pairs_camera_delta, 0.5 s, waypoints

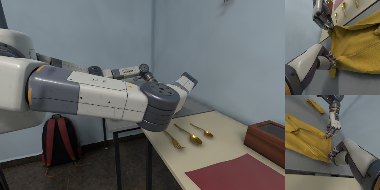R 168 49 814, 2 82 57, -8 -57 82, 0, tips 14 39 125, 22 49 125, 4 49 126, -12 47 122, -28 49 109. L 110 24 980, 22 91 35, -69 -11 72, 0, tips 15 -39 126, 22 -54 127, 2 -49 126, -12 -47 122, -28 -48 109. Camera 1142, 0 -95 -31

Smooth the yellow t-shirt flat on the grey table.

R: position x=+5 y=+19 z=-10 rotation rx=+6.5 ry=-2.3 rz=+0.2 thumb thumb_x=+5 thumb_y=+33 thumb_z=-16 index index_x=-3 index_y=-18 index_z=-9 middle middle_x=+1 middle_y=-11 middle_z=-6 ring ring_x=+0 ring_y=+0 ring_z=+0 little little_x=+0 little_y=+1 little_z=+0 | L: position x=+3 y=+19 z=-2 rotation rx=+2.2 ry=+0.1 rz=+1.8 thumb thumb_x=+4 thumb_y=-34 thumb_z=-16 index index_x=-2 index_y=+19 index_z=-8 middle middle_x=+3 middle_y=+10 middle_z=-6 ring ring_x=+0 ring_y=-1 ring_z=+0 little little_x=+0 little_y=+0 little_z=+0
